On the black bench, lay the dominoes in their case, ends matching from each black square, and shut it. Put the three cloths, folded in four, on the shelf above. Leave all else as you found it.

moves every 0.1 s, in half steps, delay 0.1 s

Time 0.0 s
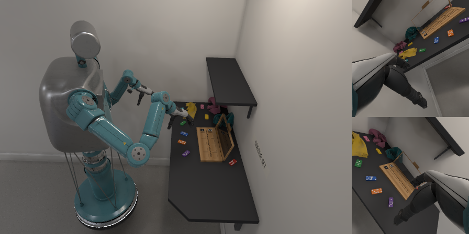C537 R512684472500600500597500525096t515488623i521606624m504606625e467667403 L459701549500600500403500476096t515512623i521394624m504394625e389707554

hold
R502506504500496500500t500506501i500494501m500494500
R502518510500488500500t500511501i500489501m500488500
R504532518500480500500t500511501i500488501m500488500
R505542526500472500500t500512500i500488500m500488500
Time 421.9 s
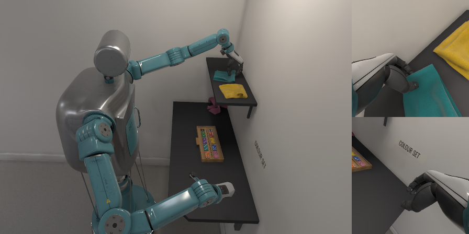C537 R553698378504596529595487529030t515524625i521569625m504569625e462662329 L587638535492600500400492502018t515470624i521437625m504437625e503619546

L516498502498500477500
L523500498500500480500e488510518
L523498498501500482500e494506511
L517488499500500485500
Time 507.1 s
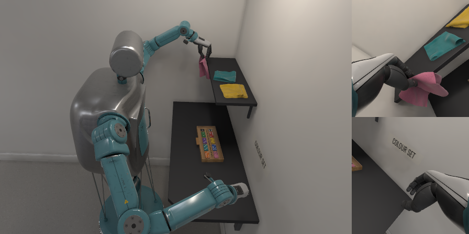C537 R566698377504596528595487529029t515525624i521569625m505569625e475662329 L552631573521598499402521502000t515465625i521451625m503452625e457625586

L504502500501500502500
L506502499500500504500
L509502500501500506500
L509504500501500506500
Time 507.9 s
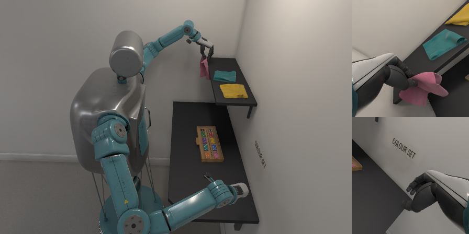C537 R566698377504596528595487529029t515525624i521569625m505569625e475662329 L554632573514599500401514502000t514465625i521451625m503452625e464626585

L517504499500500511500
L520506500500500511500
L518506501501500508500
L517506499501500506500
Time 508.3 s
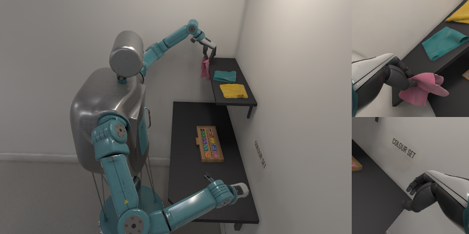C537 R566698377504596528595487529029t515525624i521569625m505569625e475662329 L558633573506600500400506502000t514465625i521451625m503452625e473627583

L517504499500500504500
L517504499502500504500
L515506500
L517506499501500502500
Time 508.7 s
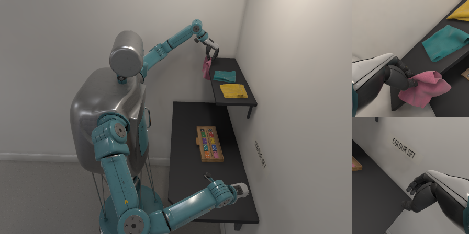C537 R566698377504596528595487529029t515525624i521569625m505569625e475662329 L561634573502600500400502502000t514465625i521451625m503452625e478627581

L515504500
L515502500
L512502501
L509502500499500503500
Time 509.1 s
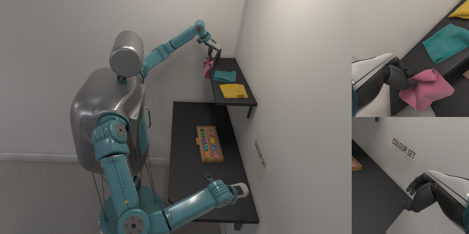C537 R566698377504596528595487529029t515525624i521569625m505569625e475662329 L564635573501600500400501502000t514465625i521451625m503452625e481628580

L506502499
hold
L502500499
hold
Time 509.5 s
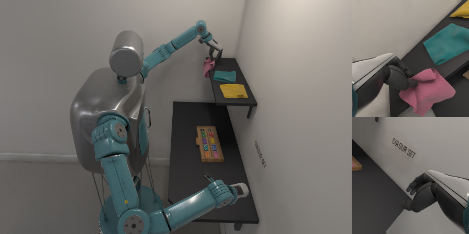C537 R566698377504596528595487529029t515525624i521569625m505569625e475662329 L566635573500600500400500502000t514465625i521451625m503452625e483628579

hold
hold
hold
hold
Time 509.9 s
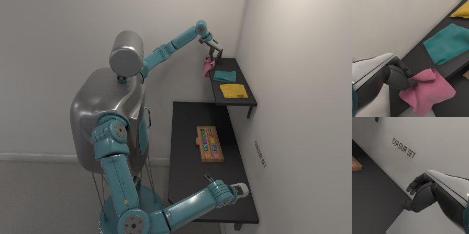C537 R566698377504596528595487529029t515525624i521569625m505569625e475662329 L566635573500600500400500502000t514465625i521451625m503452625e483628579

hold
L503500501
L505502502501500502500
L507502501
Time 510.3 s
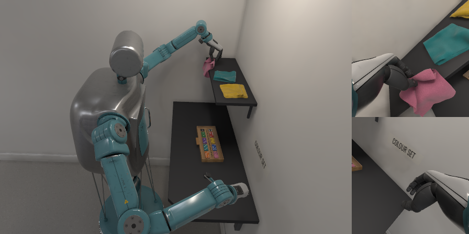C537 R566698377504596528595487529029t515525624i521569625m505569625e475662329 L566635573500600500400500502000t514465625i521451625m503452625e484628579

L509502500500500504500
L512502501
L514502502500498504500
L516502502501500506500
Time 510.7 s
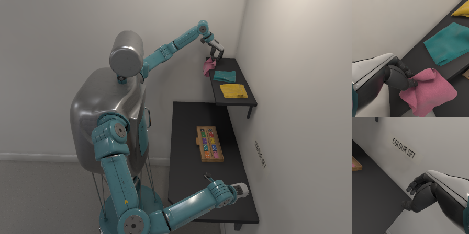C537 R566698377504596528595487529029t515525624i521569625m505569625e475662329 L568636573497600500400497502000t514465625i521451625m503452625e486627577

L518502501501500506500
L519504503501500506500
L521504502501500506500
L521502504501500508500
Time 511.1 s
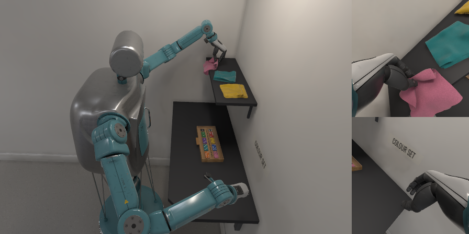C537 R566698377504596528595487529029t515525624i521569625m505569625e475662329 L571636574493600500400493502000t514465625i521451625m503452625e492626574

L523502503501500508500
L522504501501498506500
L522504501500498504500
L521504502502500504500
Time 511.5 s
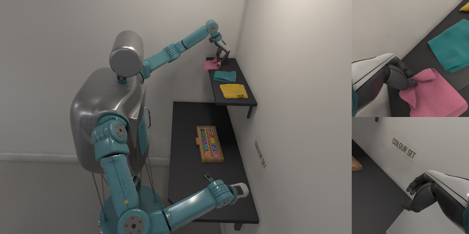C537 R566698377504596528595487529029t515525624i521569625m505569625e475662329 L576637574487599500401487502000t514465625i521452625m503452625e498623569

L521504502
L521504502501500502500
L521502502
L521502502
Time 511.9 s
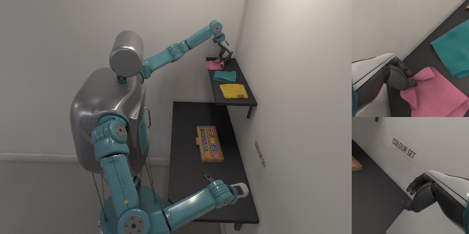C537 R566698377505596528595487529029t515525624i521569625m505569625e475662329 L580638575485599501401485502000t514465625i521452625m503452625e503620564

L519502503500500500500
L516502502501500502500
L513502501
L513502501
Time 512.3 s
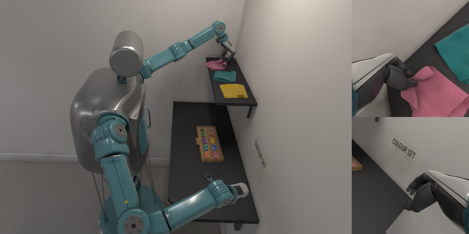C537 R566698377505596528595487529029t515525624i521569625m505569625e475662329 L584638575484599500401484502000t514465625i521452625m503452625e507617559

L510502502500500500500
L507502501
L504502500
L504500500501500502500
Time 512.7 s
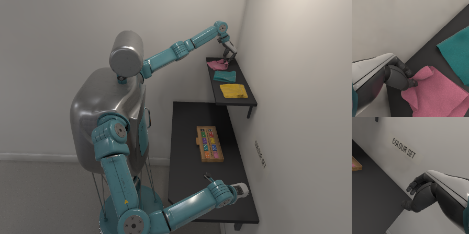C537 R566698377504596528595487529029t515525624i521569625m505569625e475662329 L586638575483599500401483502000t514465625i521452625m503452625e509614556

hold
L502500499
hold
hold
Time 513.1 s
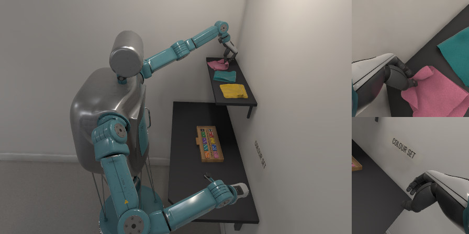C537 R566698377504596528595487529029t515525624i521569625m505569625e475662329 L587638575483598501402483502000t514465625i521452625m503452625e510613554

L502500499
L501500497499502498500
L503500497499504498500
L505502496499506498500
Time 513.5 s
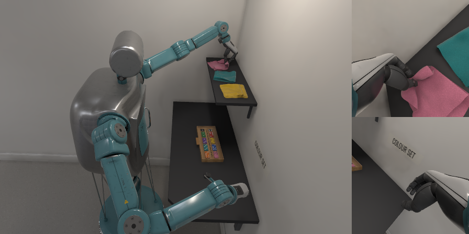C537 R566698377504596528595487529029t515525624i521569625m505569625e475662329 L587638575483599501401483503000t514465625i521452625m503452625e510613554

L507500492498506496500
L507500492498506496500
L505500496499506498500
L504500494499506498500
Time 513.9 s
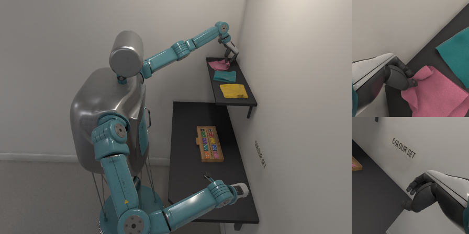C537 R566698377504596528595487529029t515525624i521569625m505569625e475662329 L588638574485599500401485507000t514465625i521452625m503452625e510613553

L503500497501506497500
L502502499
L502500499
hold
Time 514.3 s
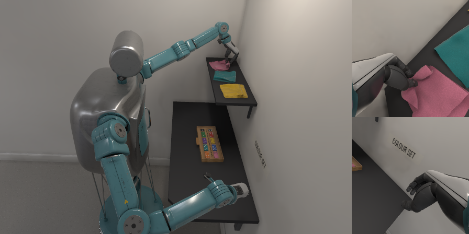C537 R566698377504596528595487529029t515525624i521569625m505569625e475662329 L589639573487599501401487511000t514465625i521452625m503452625e511613553

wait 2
Lt506456476i496527484
Lt505466484i498518490m502507495
L500500500499500498500t502487495i499500498m501495499
L499498503498500496500t501503499i500487500m500486500
